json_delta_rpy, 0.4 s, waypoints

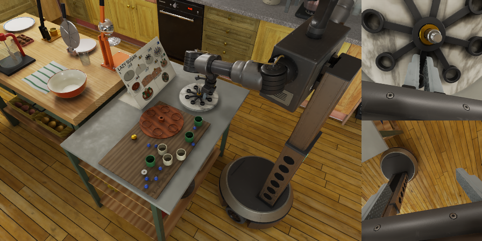R 323 -418 500, 0 0 -100, 0 -100 0, 110. L 498 93 37, 17 3 -98, 19 -98 0, 9. Base. Camera -201 1068 1138, 46 -49 -75, -73 -68 0

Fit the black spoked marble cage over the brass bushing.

{"right": {"position": {"x": 0.2, "y": 0.7, "z": 0.2}}, "left": {"position": {"x": -0.5, "y": 6.5, "z": -3.1}, "rotation": {"roll": 0.2, "pitch": -0.4, "yaw": 0.2}, "grip": 0.06}}
